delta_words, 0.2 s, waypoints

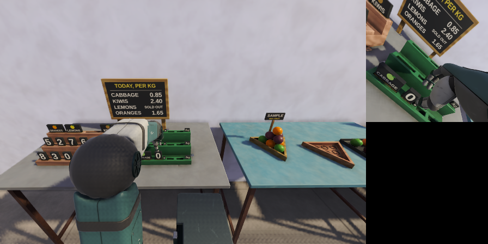R -140 496 636, 0 99 11, -1 -11 99, 32, tips 15 23 125, 24 70 125, 6 70 125. Base. Head -90 28. Camera 630, 0 47 88, 100 0 0

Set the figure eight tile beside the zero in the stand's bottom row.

R left 1 tipaway 0 open 1t500500500i500501500m500500500 B514500500
